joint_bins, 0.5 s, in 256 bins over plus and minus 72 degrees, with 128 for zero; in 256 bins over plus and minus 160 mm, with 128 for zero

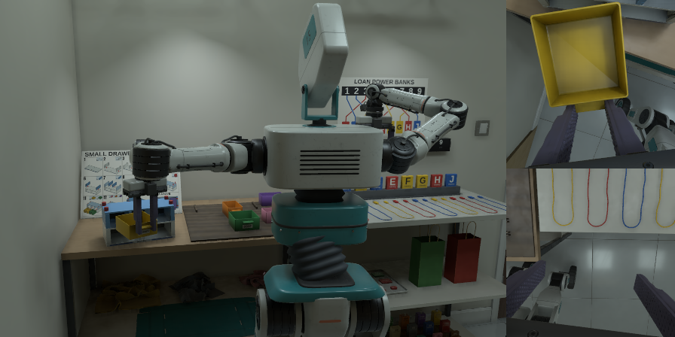R joints 129 57 -106 101 -66 103 -136, 419 -300 1138, 0 0 -100, 0 -100 0, 128. L joints 84 137 -86 129 -88 84 28, 146 533 963, 5 3 -100, 57 -82 1, 39. Torso joints 387. Base. Camera -1219 321 1416, 98 -9 -19, -9 -100 1

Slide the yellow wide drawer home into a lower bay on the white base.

128 128 128 128 128 128 128 255 130 126 106 117 117 110 109 58 129 128 128 128
